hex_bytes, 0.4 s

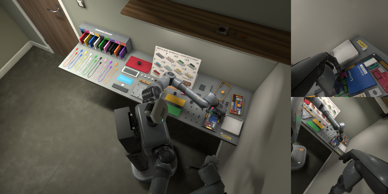R 236 1124 159, 1 97 -24, 50 21 84, 96, tips 17 -13 122, 29 106 123, 6 107 125, -18 107 121. L 453 1464 608, 0 100 0, -95 0 31, 1, tips 17 -32 108, 25 -56 109, 6 -45 65, -13 -42 58. Base. Camera 2304, -7 88 47, 100 8 0

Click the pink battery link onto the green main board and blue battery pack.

80080080080080080000080080080080080080080080080080080080080A7E1824800800800FF2800800800800800800800800800800800800800800800
